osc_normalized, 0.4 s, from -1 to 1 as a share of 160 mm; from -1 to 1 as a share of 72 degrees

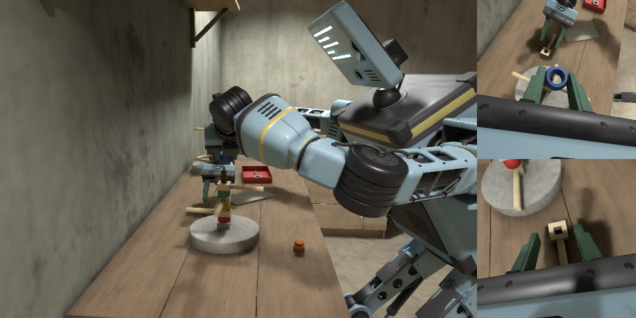R 583 -224 832, 24 73 -64, 95 -31 0, 53. L 575 -12 1023, -6 -76 -65, -100 6 1, 33. Base. Camera 705 884 1225, -17 -96 -23, -98 18 0

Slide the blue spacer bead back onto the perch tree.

[-0.001, -0.001, -0.005, 0.000, 0.000, 0.000, 0.04, 0.026, -0.098, -0.011, 0.000, 0.000, 0.000, 0.53, 0.000, 0.000, 0.000]
